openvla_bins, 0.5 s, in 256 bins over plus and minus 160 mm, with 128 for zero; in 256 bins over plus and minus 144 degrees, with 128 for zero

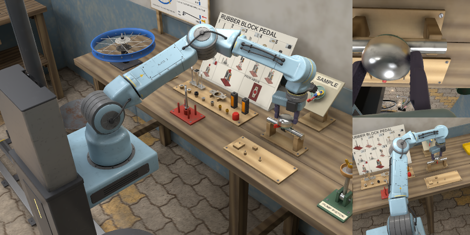R 401 8 1442, 7 82 57, 80 30 -52, 57. Camera 1768, -7 -82 -57

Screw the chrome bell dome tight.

107 133 123 132 174 160 172
